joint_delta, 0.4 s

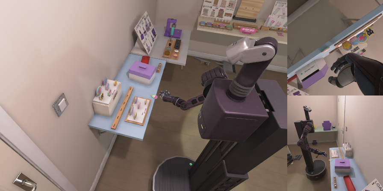R joints -42 32 -1 94 -94 -48 33, 245 -467 83, 34 -94 9, 91 30 -29, 16, tips 12 25 104, 20 53 105, 5 54 105, -8 34 56, -18 33 50. Torso joints 778. Base. Camera 357 442 1019, 3 -67 -74, -100 -9 4

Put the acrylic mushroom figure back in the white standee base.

R466552471469441524452501t500500501i500500500m500500500r500500500l500500500 B500500500
